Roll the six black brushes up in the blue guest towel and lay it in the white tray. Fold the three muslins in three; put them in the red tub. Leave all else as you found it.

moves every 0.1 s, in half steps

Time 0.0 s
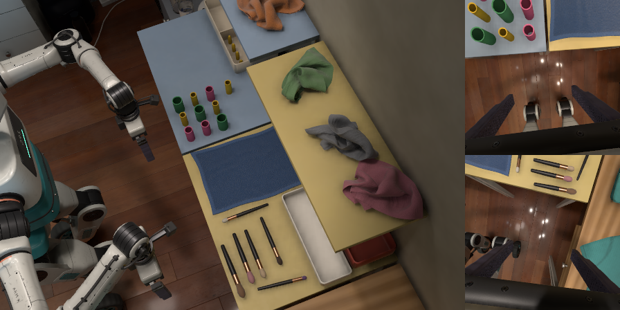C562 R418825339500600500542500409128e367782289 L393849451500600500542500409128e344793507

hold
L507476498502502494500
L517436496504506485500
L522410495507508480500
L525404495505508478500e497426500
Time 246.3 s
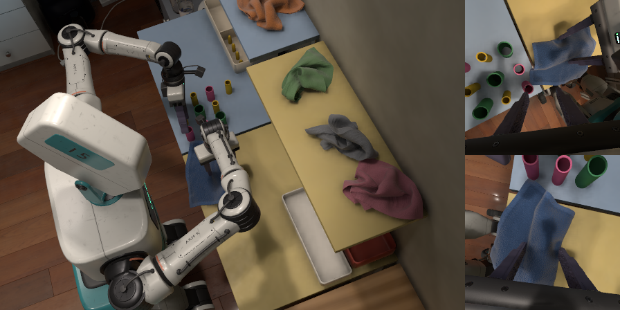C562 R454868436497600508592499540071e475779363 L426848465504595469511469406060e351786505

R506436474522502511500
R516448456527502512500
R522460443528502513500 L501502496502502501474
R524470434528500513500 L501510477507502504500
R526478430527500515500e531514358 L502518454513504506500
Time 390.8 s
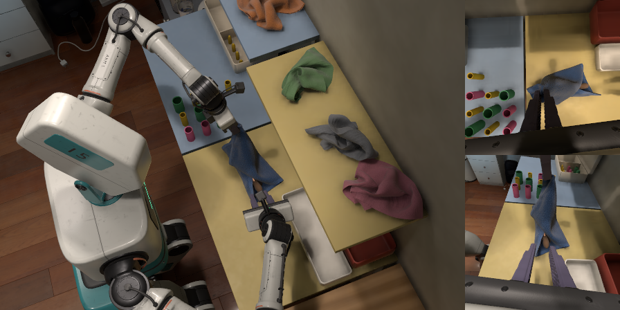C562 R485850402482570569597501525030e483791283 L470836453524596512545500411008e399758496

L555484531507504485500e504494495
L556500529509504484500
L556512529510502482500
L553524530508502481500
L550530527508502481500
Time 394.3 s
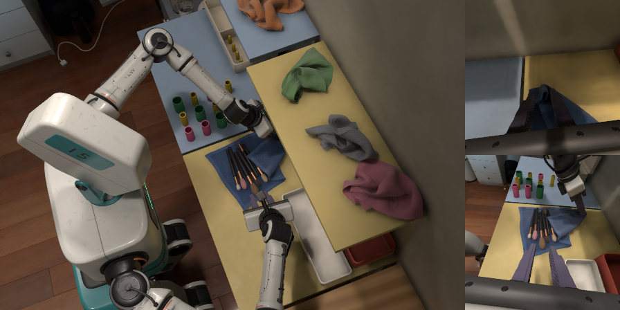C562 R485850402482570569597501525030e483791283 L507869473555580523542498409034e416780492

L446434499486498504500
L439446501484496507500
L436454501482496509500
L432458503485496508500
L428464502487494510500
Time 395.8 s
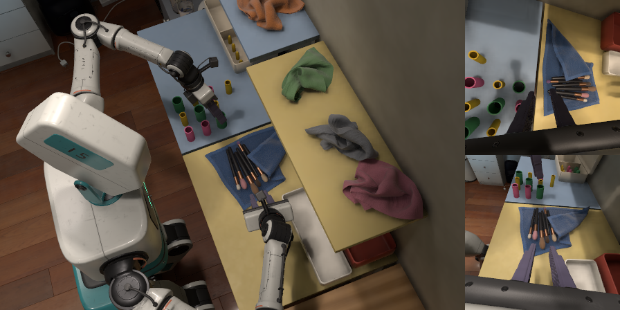C562 R485850402482570569597501525030e483791283 L455847470533594489554472420034e364777506

hold
hold
hold
R503502531498496499504
R504504564497492497500
R503508576496490499500
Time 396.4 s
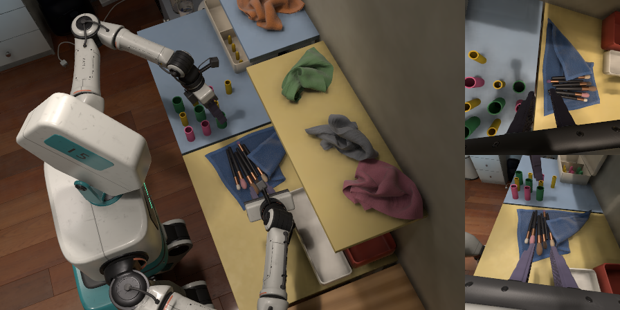C562 R485850408480571567596500528034e486792290 L455847470532594489554472420034e364777506

R502510572496492499500e526498587
R500512571494492498500
R500516571495490496500
R497520571497490497500
R497524568496490499500
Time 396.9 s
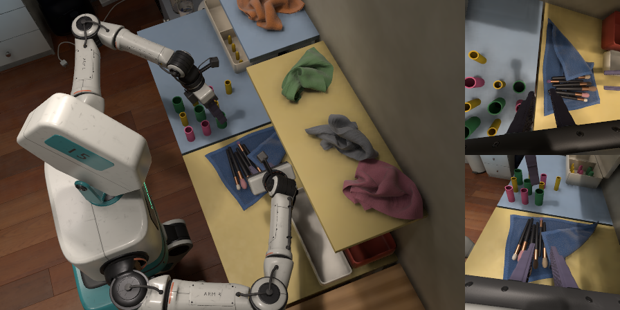C562 R485855430474575561592501538034e490794313 L455847470532594489554472420034e364777506

R495532564494492498500
R494542560495494496500e492516577
R493550554495494496500e488518573
R492550546495494496500e485522564 L500500500
R495534527497496497500e490514539
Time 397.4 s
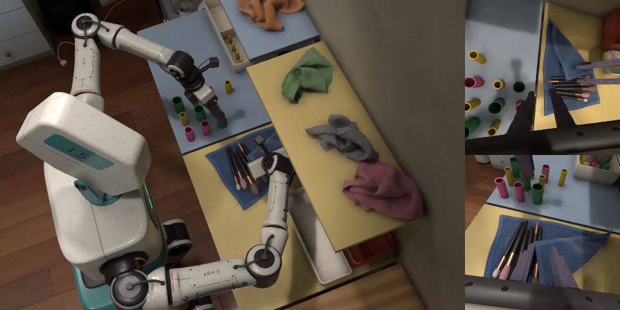C562 R482867445472579555589501545034e487799334 L455847470532594489554472420034e364777506

Re497506510
hold
hold
R497504500
R496508502
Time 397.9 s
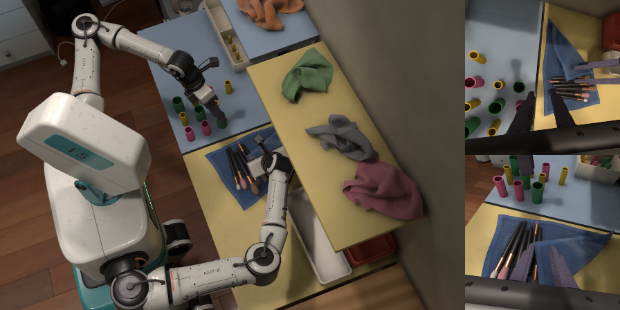C562 R482868445472579555589500545034e487800336 L455847470532594489554472420034e364777506

R495510503
R495510503
R496512502
R497510500
R500510500
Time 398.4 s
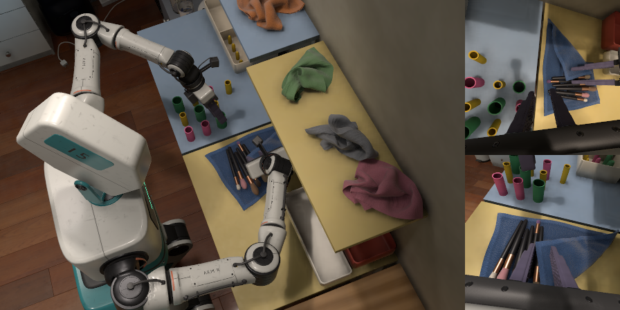C562 R481871446472579555589500545034e487802336 L455847470532594489554472420034e364777506

R500510500
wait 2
R500500500
hold
R500500500500500500496
R502500501
R503500503500500500492
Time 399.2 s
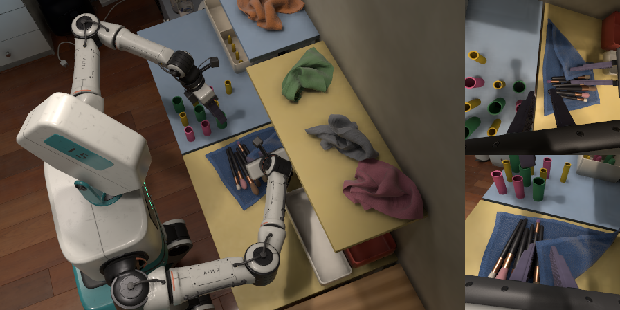C562 R481872446472579555589500545030e486803336 L455847470532594489554472420034e364777506

R504500501
R504500501500500500494
R504500501
R503500503500500500497
R503500503
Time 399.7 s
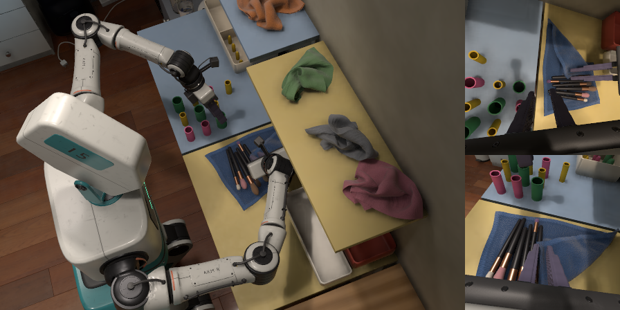C562 R482872446472579555589500545017e486803337 L455847470532594489554472420034e364777506

R504500501500500500496
R506500502
R506500502500500500496
R504500501
R504500501500500500497
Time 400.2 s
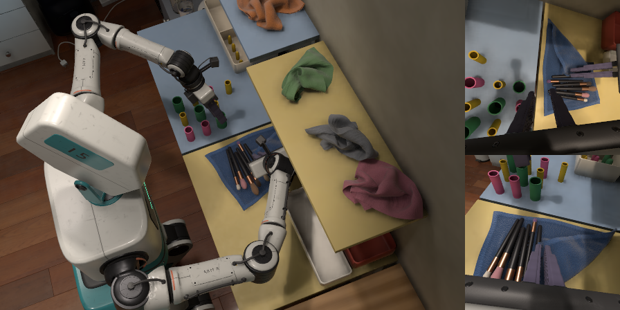C562 R484872447472579555589500545008e486803338 L455847470532594489554472420034e364777506

hold
R503500503
R503500503
R504500501
hold
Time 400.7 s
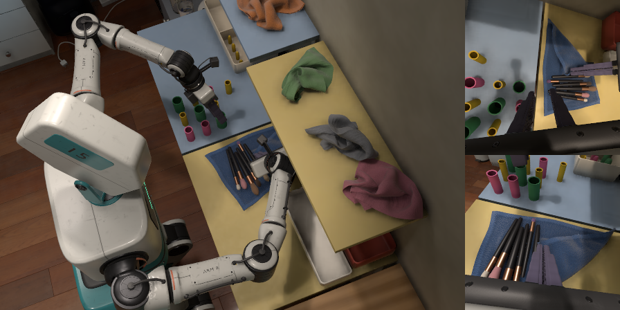C562 R485872447472579555589500545002e485804339 L455847470532594489554472420034e364777506

hold
hold
hold
hold
hold
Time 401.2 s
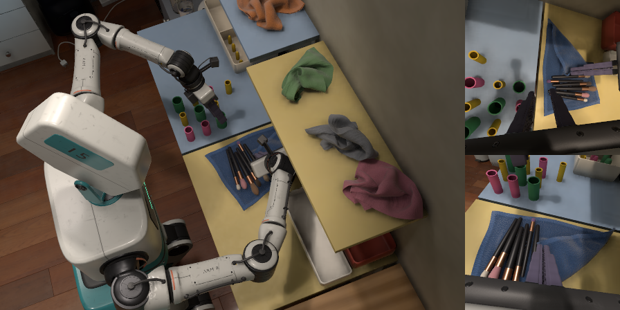C562 R485872447472579555589500545002e485804339 L455847470532594489554472420034e364777506

hold
hold
hold
hold
hold
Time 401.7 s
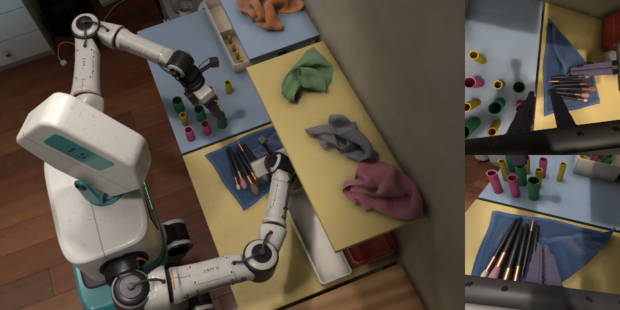C562 R485872447472579555589500545002e485804339 L455847470532594489554472420034e364777506

hold
hold
hold
hold
hold
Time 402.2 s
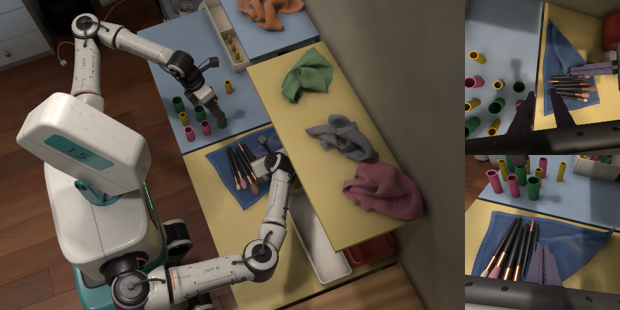C562 R485872447472579555589500545002e485804339 L455847470532594489554472420034e364777506

hold
hold
hold
hold
hold
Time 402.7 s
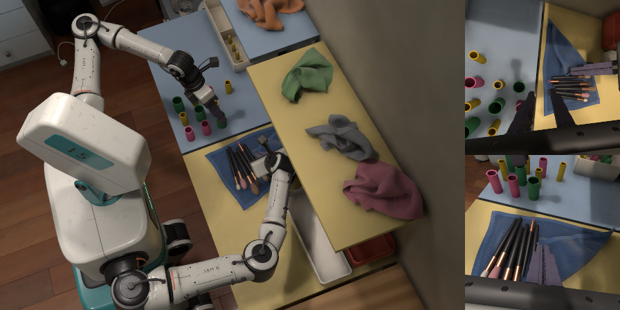C562 R485872447472579555589500545002e485804339 L455847470532594489554472420034e364777506

hold
hold
hold
hold
hold
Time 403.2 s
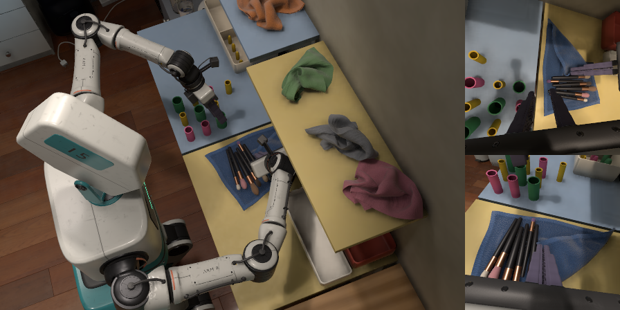C562 R485872447472579555589500545002e485804339 L455847470532594489554472420034e364777506

hold
hold
hold
hold
hold
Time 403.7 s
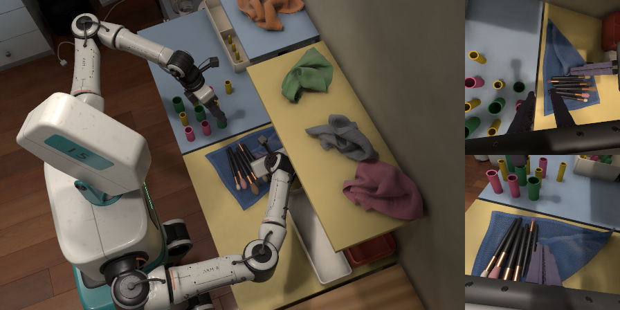C562 R485872447472579555589500545002e485804339 L455847470532594489554472420034e364777506

R503480500505500494500
R508460499509500489500e512472473
R522456495510502485500e513466472
R532464496510502482500e511472472
R544472498511504483500e508482475
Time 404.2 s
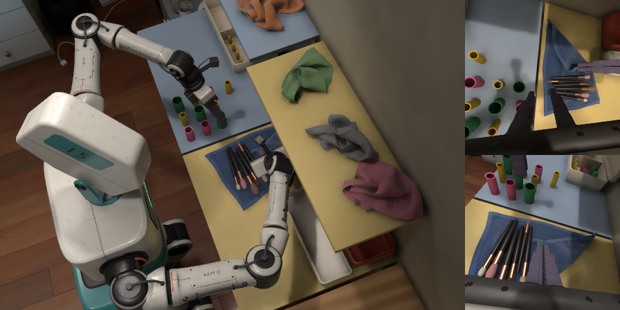C562 R489863447481577561589487544002e488798333 L455847470532594489554472420034e364777506

R549480497510504485500
R551488499509504484500
R554494498506504484500
R555500497503504484500
R554502496502504486500
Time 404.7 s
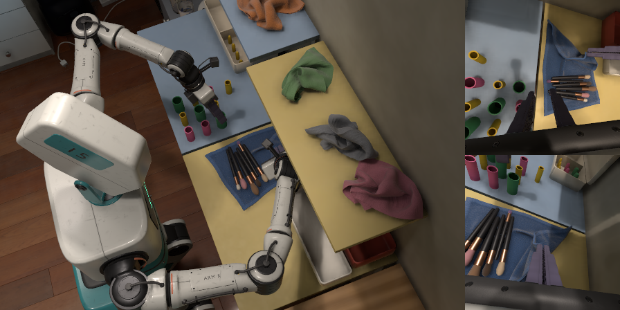C562 R503860446495574567588471539002e489796329 L455847470532594489554472420034e364777506

R552504497502506486500
R554504498502506486500
R552506500498504487500
R551508502496504489500e497494521
R550514503495506490500
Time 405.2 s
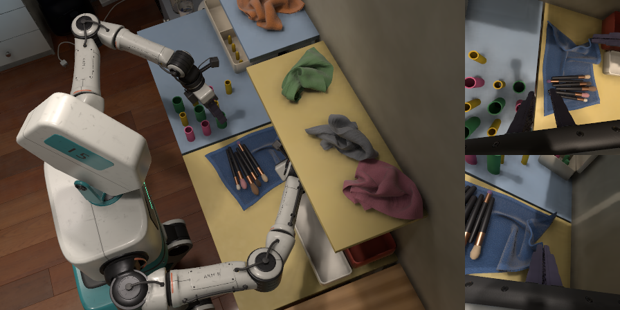C562 R517862446506575566585461536002e488796332 L455847470532594489554472420034e364777506

R549520505494506492500
R544526503494504492500
R540526505494504492500
R524516502
R509504502498502499500
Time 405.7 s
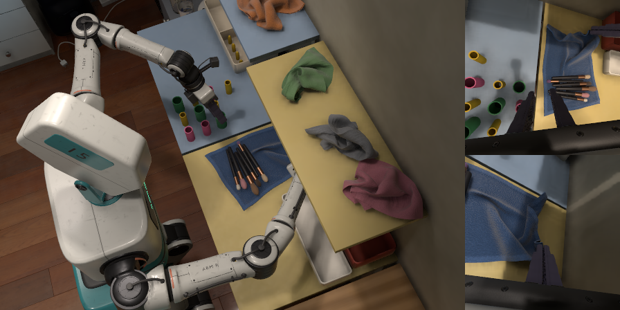C562 R528868447513577562584458535002e486799340 L455847470532594489554472420034e364777506

hold
R500500500
hold
hold
hold
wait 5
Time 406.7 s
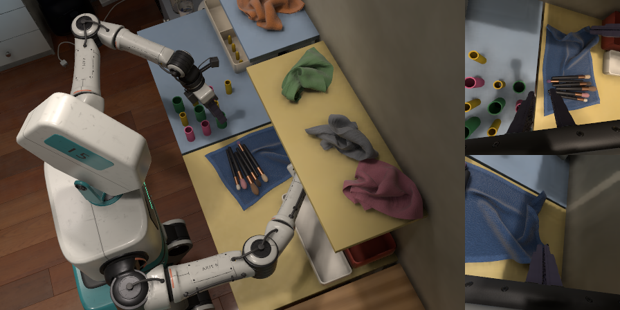C562 R528868447513578562584458534002e486799340 L455847470532594489554472420034e364777506

R514506496498500499500
R526512494497502497500
R532516493
R532516493500500497500
R532516493498502496500
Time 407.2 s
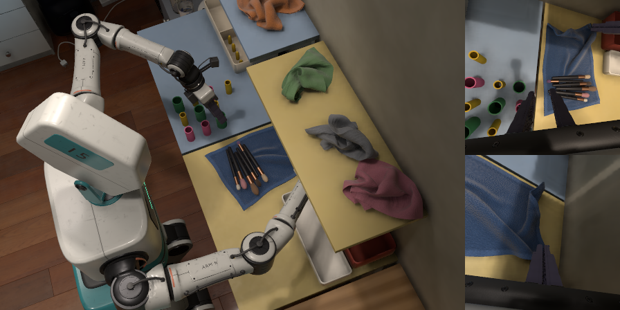C562 R535871445515578561584457534002e484802343 L455847470532594489554472420034e364777506

R529516493
R518508497
hold
hold
hold
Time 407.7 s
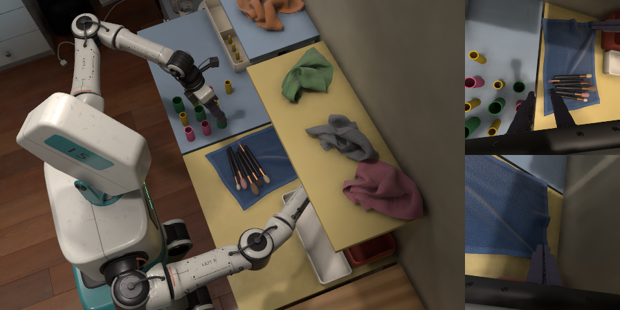C562 R539873444516578560583457534002e483804346 L455847470532594489554472420034e364777506

hold
hold
hold
hold
R502500501498500499510
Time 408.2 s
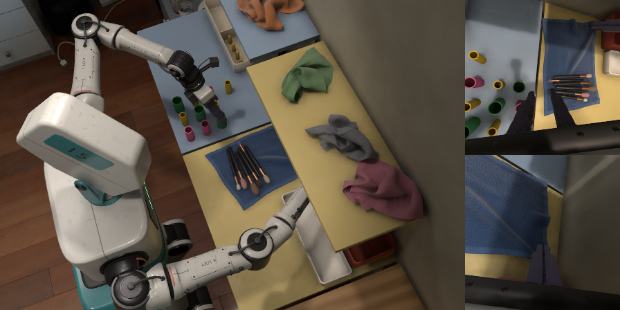C562 R539873444517578560583457534002e483804346 L455847470532594489554472420034e364777506

R504500501500500500519
R503498503
R503498500500500500515
R502498501
R503498503
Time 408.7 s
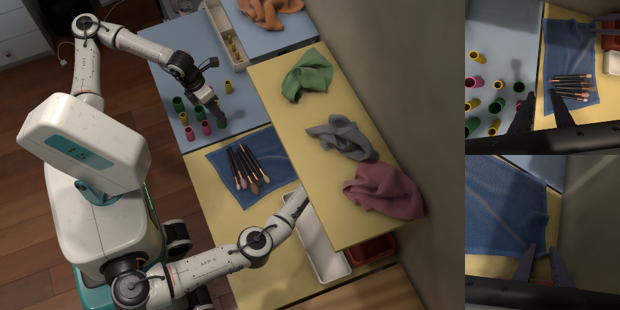C562 R540872445517579560583456534030e482804347 L455847470532594489554472420034e364777506

R502500501
hold
hold
hold
R485472487506498502504 L496504492496488505500
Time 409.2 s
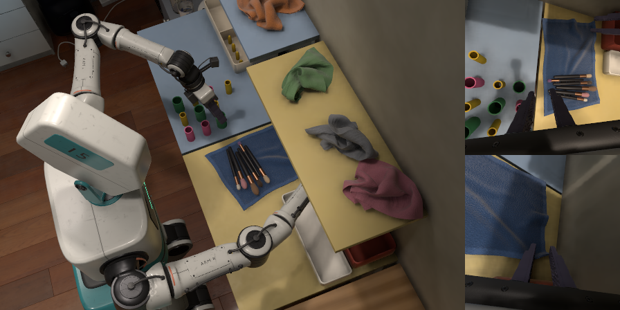C562 R539872445516578560583457534030e482804348 L455847470532594489555472421034e364777506

R465446473510494503500e540468410 L493508484492474509500
R446444462508494509500e533462402 L491508477492470512500
R426458463503492518500e521466423 L491510477491468513500
R415470464499492520500e514474434 L491512479488466514500e525482498
R409476462497494519500e509480440 L491512479488466514500
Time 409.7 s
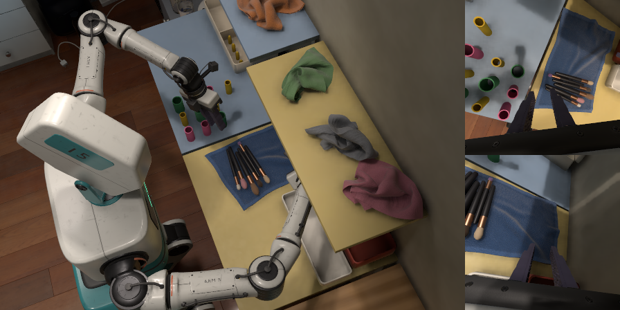C562 R522860435504577564586465537034e490795326 L453850464524596489579474444034e370774506

R407484461497494519500e505484444 L493512478490468512500
R407492461494494519500e503484456 L493514478490468512500
R406500462490494518500e501482464 L493514478488468514500
R404502465489494517500e501482477 L491512479488466514500
R404502468486494517500 L493512481491466513500e517506501
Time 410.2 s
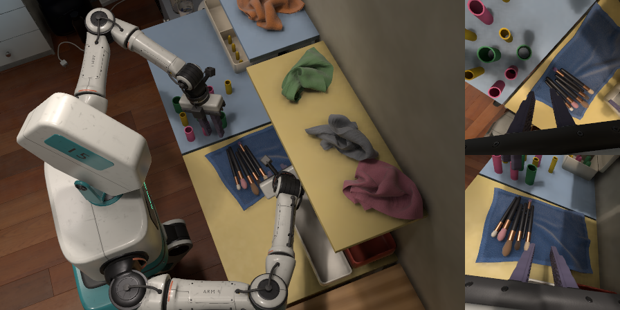C562 R496858425489581558588481543034e490790314 L451854458516598486595481474034e376771505

R404504468484494515500 L493516481491468513500e516516503
R404508471484494515500 L493518481491468511500e517510499
R406512472486492514500 L494516479494466510500
R413526473487492512500 L496518480497464510500
R421546475488492508500 L494522482499464507500
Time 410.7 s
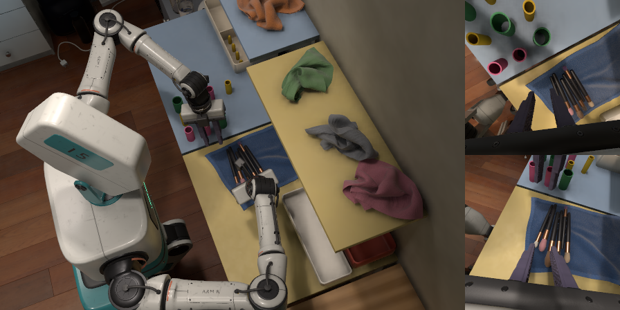C562 R472863417477586546587497549034e490788313 L449859453510598484599491507034e382773505

R448540484492494506500 L494522482499464507500
R478518495497498503500 L494522482499464507500
L496524483499464507500
L496526486499464507500
L496526486499464507500
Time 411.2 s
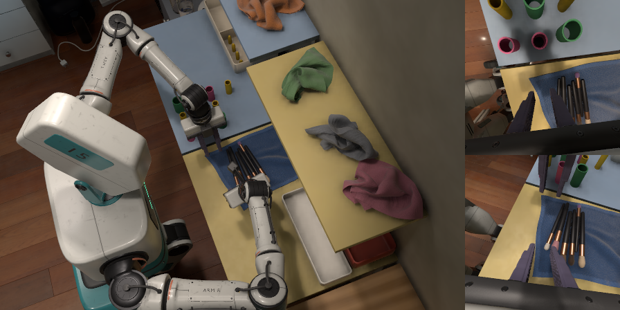C562 R467867416474586543586500551034e490790314 L448865448508599487592498540034e388774504

L496526486500464506500
L496520489502474504500e521496494
hold
L500500500500498500500
hold
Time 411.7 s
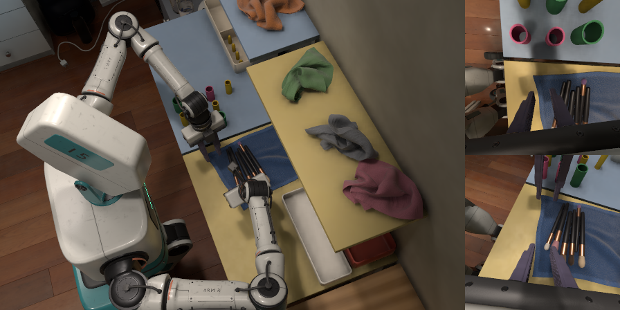C562 R467867416474586543586500551034e490790314 L447868447508599489584499553034e392773503

hold
R501508496 L501508498
R502522491501498496500e500504494 L501520496500500497500
R503530487e501506490 L501528493501500496500e506528502
R503530487503498497500e499510492 L501530493501500496500e506532502
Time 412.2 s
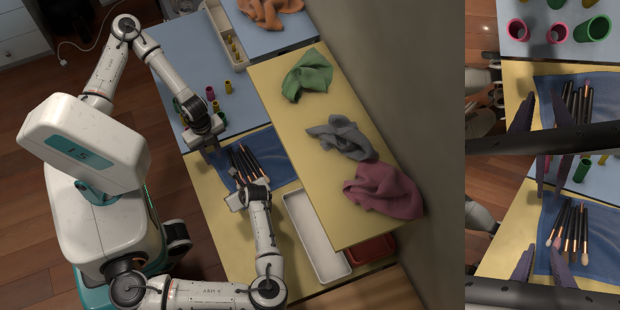C562 R467871414476587544586498552034e490791313 L447872446509599489585498553034e393776503

R502526491 L501524496501500496500e506520500
R500516497 L501514498e503506500
R500510500 L500508500500500500500e504504498
R500508500 L500508500e503506500
R500510500 L500510500
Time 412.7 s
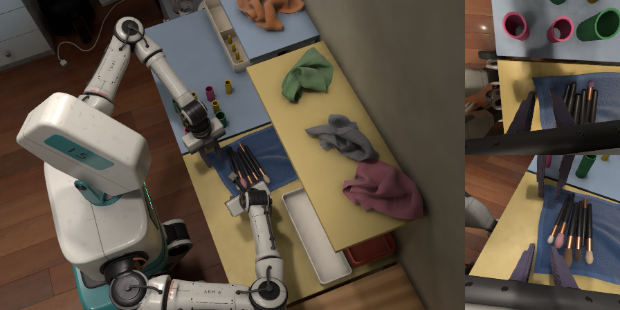C562 R468876413476586544585497552034e490793312 L447877445511599490585497553034e394779503

R500510500 L500510500
R500506500
hold
hold
R502502501500500500496 L502502501500500500496
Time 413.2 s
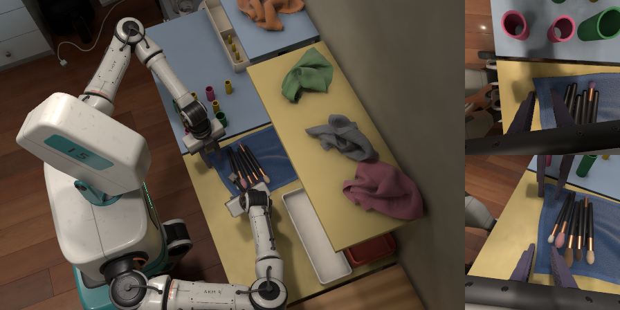C562 R468876413476586544585497552034e490794313 L447877445511599490584496553034e394780503

R502502501500500500492 L503502503500500500492
R503502503 L505502504499500502500
R503502503499500502494 L503502503500500503495
R504502501 L504502501
R504502501499500502496 L504502501499500502496
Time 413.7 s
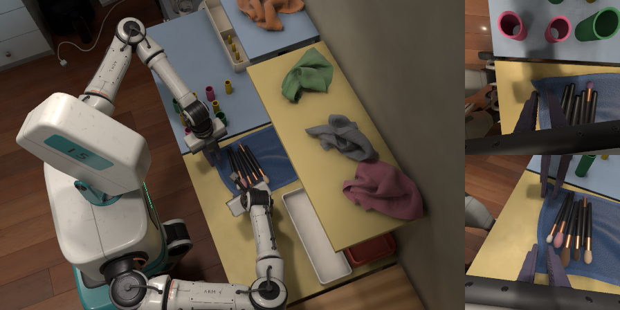C562 R468876414476586544585497552020e490794313 L448877446510599490584497553021e395780503

R506502502
R505502504499500502496 L503502503499500502495
L505502504
R504502501499500502497 L505504504499500502497
R506502502
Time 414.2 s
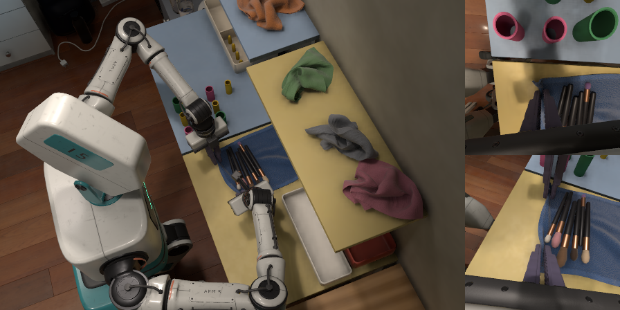C562 R469876414475586544585499552008e490794314 L449877446509599489585498553008e395780503

R506502502499500502497 L504502501499500502497
R506502502 L506502502
L505504504
R503504503499500502500 L503504503
R505504504 L503502503
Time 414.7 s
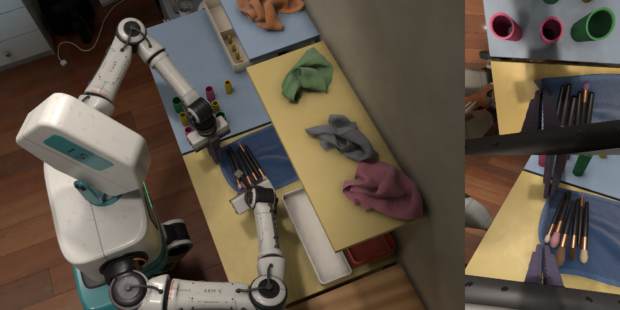C562 R470876415474586543585500552004e490795314 L450877447508599488585499553005e396780503

R504502501500500500490 L503504503500500503490
hold
L502502501500500500500
R500504500497500500500
hold
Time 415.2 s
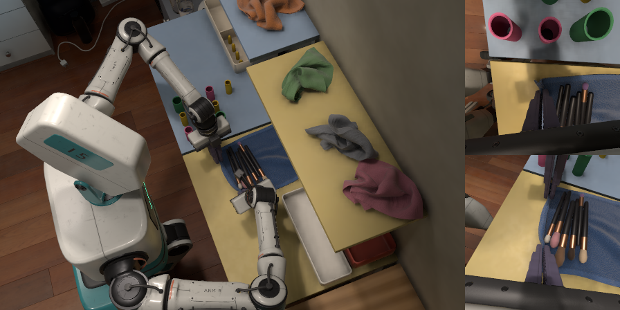C562 R471876415474586543585500552004e490795315 L451877447508599488585500553004e396780503

hold
R497498497500502500500 L498498499
R493494496500504500500 L494496498
R485496493500506500500 L490496497500504500500
R479498490500506500500 L487496494500508500500
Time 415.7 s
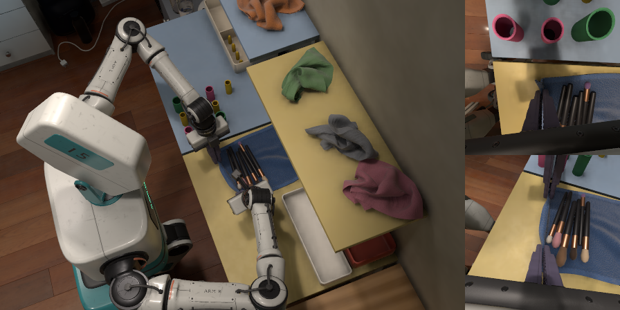C562 R468876414475587544587500550004e490794314 L449877446507599488586500552004e395780503

R477498491500506500500 L485498493500508500500
R477498491500508500500 L485500493500508500500
R476500488500508500500e501486490 L485500493500508500500
R476500488500506500500e501484493 L485500493500510500500
R477498491499506502500 L485500493500510500500
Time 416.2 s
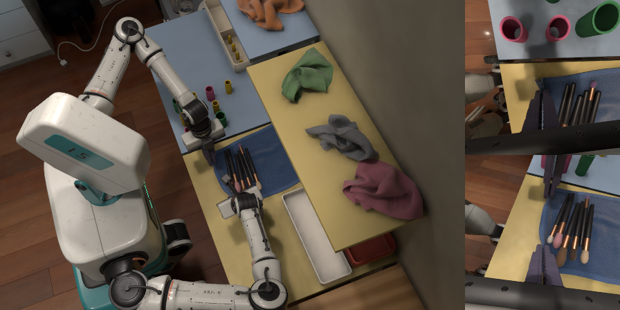C562 R462875411478586545590500544004e490791311 L445876444507599488589500545004e394780503

R477500491499508502500 L484500491500508500500
R476500488500508500500 L485500493500508500500
R476500488500506500500 L485500493500510500500
R476500488500506500500 L485500493500510500500
R477500491500506500500 L487500494500508500500
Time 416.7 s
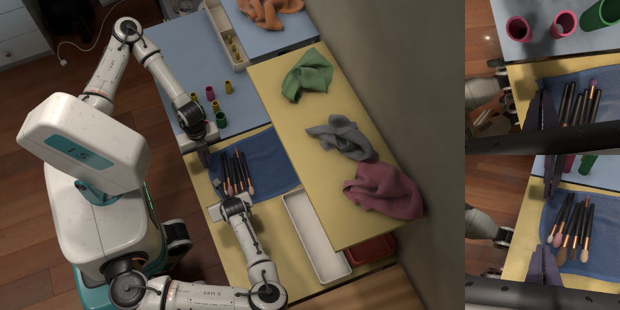C562 R456875408481587546592500538004e490790310 L441876442506599487593499538004e393780504

R485500496 L491500495
R496500499499502502500
hold
L500500500
R500496500 L500496500500502500500
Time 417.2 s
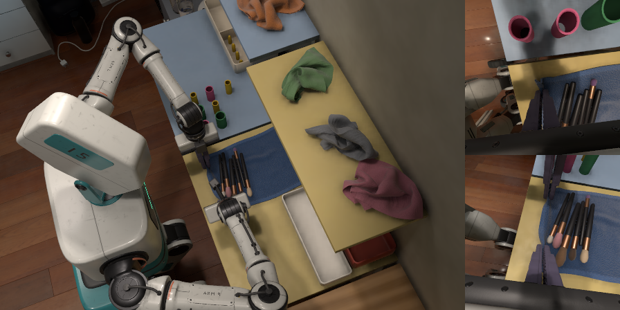C562 R454875407481587546593500537004e490791310 L440876442505599487593500537004e392780504

R501484498 L502484501
R503472500 L503472500
R506466502 L504466501e497480497
R509466505 L507466504
R512466505 L512466505
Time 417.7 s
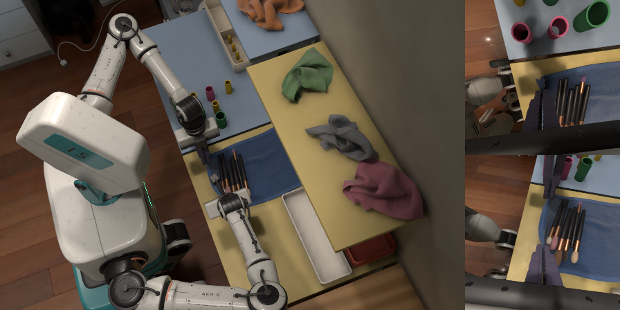C562 R456867408481587546593500537004e490786309 L442868442505599487593500536004e391776504

R516468506 L516468506
R520472507e500480494 L521472510
R523476509e500482497 L525476511
R527480512e500488500 L526480509
R529482512 L529482509
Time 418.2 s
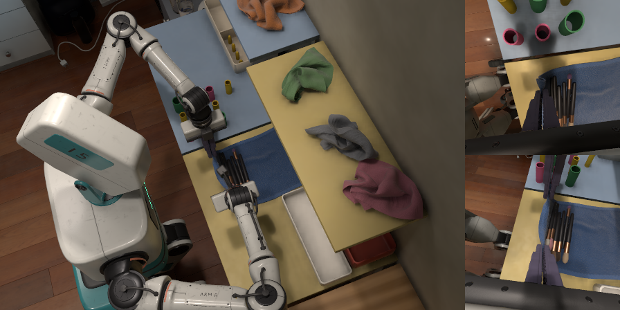C562 R461861410481587546593501537004e490782308 L447862445505599487593500536004e391774503

R531486510 L531488513
R532492512 L532492514
R534500513 L532498512
R532502514 L532502512e519494493
R532504514 L534506513
